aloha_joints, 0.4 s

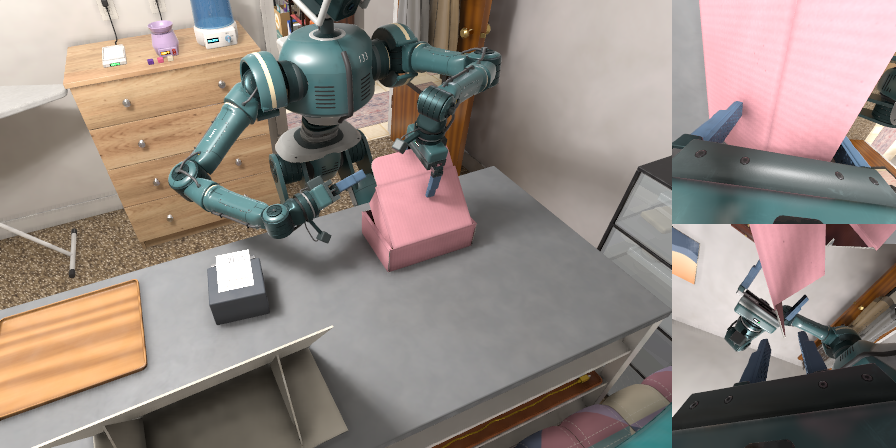R joints 40 55 -44 97 163 -64 44, 438 -139 203, -6 98 16, -71 7 -71, 39. L joints 99 13 -88 77 106 -101 -30, 462 22 169, -17 2 -99, -98 11 17, 110. Torso joints 366. Base. Camera 1167 -549 805, -67 33 -66, 46 89 -3
[1.728, 0.224, -1.532, 1.344, 1.852, -1.769, -0.532, 1.00, 0.698, 0.967, -0.773, 1.692, 2.844, -1.113, 0.774, 0.36, 0.366, 0.000, 0.000, 0.000]

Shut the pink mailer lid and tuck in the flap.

[1.728, 0.223, -1.532, 1.342, 1.854, -1.771, -0.533, 1.00, 0.645, 0.811, -0.664, 1.776, 2.642, -1.003, 0.947, 0.33, 0.365, 0.000, 0.000, 0.000]
